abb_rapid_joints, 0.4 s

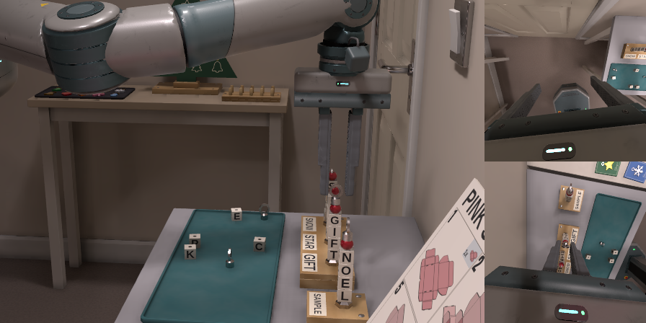R joints 81 50 -68 63 -102 101 -70, 702 -525 146, 0 0 -100, -99 17 0, 24. L joints 109 7 -94 63 108 -97 57, 691 -4 314, 0 0 -100, 0 -100 0, 128. Torso joints 650. Camera 485 -1440 468, 8 95 -29, 100 -9 0
T_ROB_R: MoveAbsJ [81.2,50.5,-68.0,63.1,-102.2,100.7,-70.1], vmax, fine, tool0;
T_ROB_R: g_MoveTo 23.6;
T_ROB_L: MoveAbsJ [109.2,7.0,-93.9,63.3,107.6,-97.1,56.8], vmax, fine, tool0;
T_ROB_L: g_MoveTo 128.0;
Set_torso [649.9];

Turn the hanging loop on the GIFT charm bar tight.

T_ROB_R: MoveAbsJ [82.6,50.9,-70.9,63.2,-100.4,99.6,-130.8], vmax, fine, tool0;
